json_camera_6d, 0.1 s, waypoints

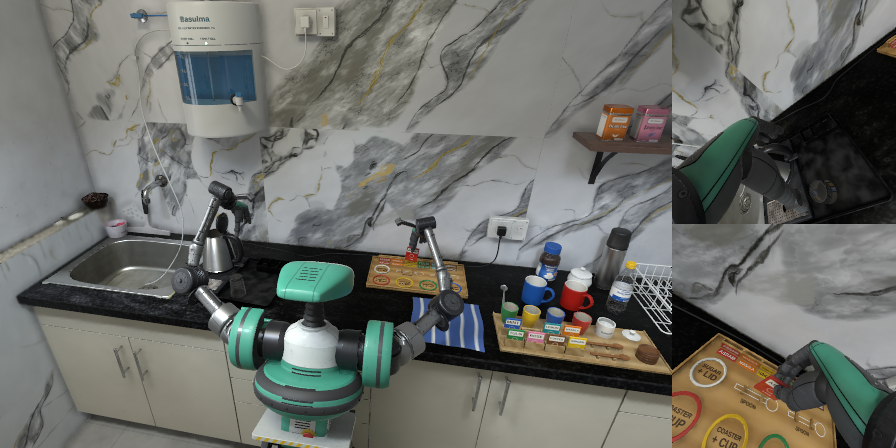R 331 104 1718, -10 83 54, 21 -52 83, 1, tips 16 38 124, 24 54 126, 7 54 126, -10 42 57, -22 41 52. L -363 14 1550, 1 89 45, -18 44 -88, 96, tips 15 12 123, 21 -106 124, 4 -106 125, -13 -107 122, -28 -104 102. Base. Camera 1010, -1 -89 -45
{"right": {"position": [0.331, 0.104, 1.718], "rotation": [-0.973, -0.195, 0.123, 0.208, -0.518, 0.830], "gripper": 0.001, "thumb": [0.016, 0.038, 0.124], "index": [0.024, 0.054, 0.126], "middle": [0.007, 0.054, 0.126], "ring": [-0.010, 0.042, 0.057], "little": [-0.022, 0.041, 0.052]}, "left": {"position": [-0.363, 0.014, 1.550], "rotation": [0.984, 0.073, -0.163, -0.179, 0.442, -0.879], "gripper": 0.096, "thumb": [0.015, 0.012, 0.123], "index": [0.021, -0.106, 0.124], "middle": [0.004, -0.106, 0.125], "ring": [-0.013, -0.107, 0.122], "little": [-0.028, -0.104, 0.102]}, "base": [0.000, 0.000, 0.000]}

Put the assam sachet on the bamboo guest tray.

{"right": {"position": [0.262, 0.080, 1.792], "rotation": [-0.971, -0.212, 0.108, 0.209, -0.542, 0.814], "gripper": 0.000, "thumb": [0.016, 0.045, 0.122], "index": [0.023, 0.051, 0.124], "middle": [0.006, 0.050, 0.124], "ring": [-0.011, 0.042, 0.057], "little": [-0.021, 0.040, 0.053]}, "left": {"position": [-0.362, 0.014, 1.550], "rotation": [0.984, 0.073, -0.164, -0.179, 0.441, -0.879], "gripper": 0.096, "thumb": [0.015, 0.012, 0.123], "index": [0.021, -0.106, 0.124], "middle": [0.004, -0.106, 0.125], "ring": [-0.013, -0.107, 0.122], "little": [-0.028, -0.104, 0.102]}, "base": [0.000, 0.000, 0.000]}
